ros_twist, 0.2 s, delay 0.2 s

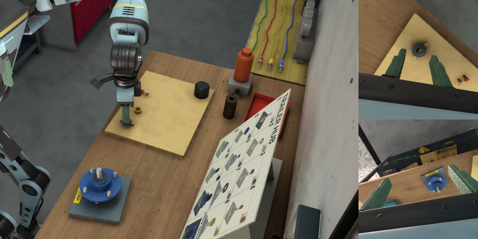R 285 -155 331, 0 0 -100, 0 100 0, 110. L 448 173 65, 1 -1 -100, -45 90 -1, 46. Base. Camera 889 -693 992, -21 68 -70, 93 36 7

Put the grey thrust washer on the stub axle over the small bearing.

right_twist: {linear: {x: 0.000, y: 0.000, z: 0.000}, angular: {x: 0.00, y: 0.00, z: 0.00}}
right_gripper: {position: 0.110}
left_twist: {linear: {x: 0.003, y: -0.001, z: -0.005}, angular: {x: 0.00, y: 0.00, z: 0.00}}
left_gripper: {position: 0.046}
cmd_vel: {linear: {x: 0.000, y: 0.000}, angular: {z: 0.00}}
